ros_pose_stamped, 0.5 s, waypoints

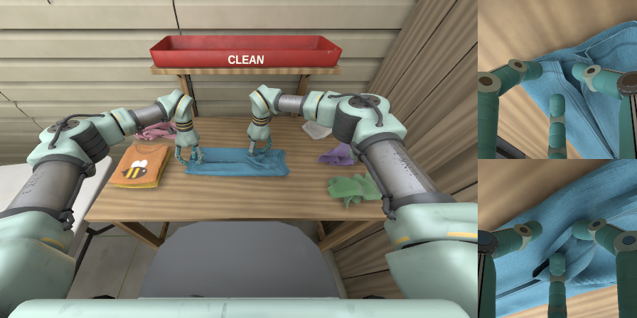R 606 -79 37, 0 0 -100, -88 -47 0, 36, tips 0 -26 147, 22 13 146, -22 13 146. L 552 197 31, -18 0 -98, 98 0 -18, 36, tips 0 26 146, 22 -13 147, -22 -13 146. Base. Head 0 48. Camera 106 1 540, 66 0 -75, 0 -100 0
right_pose: {position: {x: 0.6062, y: -0.0792, z: 0.0367}, orientation: {x: 0.856, y: -0.516, z: -0.001, w: 0.002}}
right_gripper: {position: 0.0355}
right_thumb: {thumb_x: 0.0000, thumb_y: -0.0258, thumb_z: 0.1465}
right_index: {index_x: 0.0222, index_y: 0.0127, index_z: 0.1464}
right_middle: {middle_x: -0.0225, middle_y: 0.0130, middle_z: 0.1463}
left_pose: {position: {x: 0.5515, y: 0.1974, z: 0.0311}, orientation: {x: -0.705, y: -0.703, z: 0.063, w: 0.065}}
left_gripper: {position: 0.0356}
left_thumb: {thumb_x: 0.0000, thumb_y: 0.0257, thumb_z: 0.1464}
left_index: {index_x: 0.0225, index_y: -0.0127, index_z: 0.1465}
left_middle: {middle_x: -0.0225, middle_y: -0.0130, middle_z: 0.1463}
base: {forward: 0.0000, left: 0.0000, turn_left: 0.000}
head: {pan: 0.000, tilt: 0.838}

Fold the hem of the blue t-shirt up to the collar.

right_pose: {position: {x: 0.6027, y: -0.0790, z: 0.0587}, orientation: {x: 0.857, y: -0.516, z: -0.001, w: 0.002}}
right_gripper: {position: 0.0362}
right_thumb: {thumb_x: 0.0000, thumb_y: -0.0263, thumb_z: 0.1465}
right_index: {index_x: 0.0228, index_y: 0.0126, index_z: 0.1463}
right_middle: {middle_x: -0.0227, middle_y: 0.0133, middle_z: 0.1463}
left_pose: {position: {x: 0.5500, y: 0.2008, z: 0.0550}, orientation: {x: -0.705, y: -0.708, z: 0.033, w: 0.029}}
left_gripper: {position: 0.0360}
left_thumb: {thumb_x: 0.0000, thumb_y: 0.0259, thumb_z: 0.1464}
left_index: {index_x: 0.0228, index_y: -0.0127, index_z: 0.1465}
left_middle: {middle_x: -0.0228, middle_y: -0.0130, middle_z: 0.1463}
